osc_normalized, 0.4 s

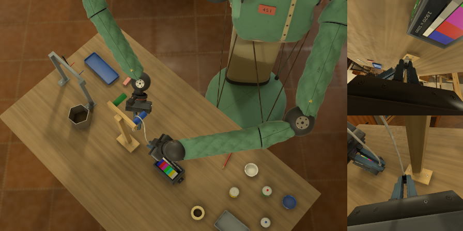R 527 -569 88, 78 -6 -62, -8 -100 0, 10. L 607 -500 79, -33 -59 -73, 87 -49 -1, 10. Camera 1173 -274 1787, -39 -7 -92, -8 100 -4

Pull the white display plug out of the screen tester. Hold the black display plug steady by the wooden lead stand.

[-0.005, 0.003, 0.006, 0.005, 0.000, 0.001, 0.99, -0.009, -0.003, 0.005, 0.000, 0.000, 0.000, 1.00]
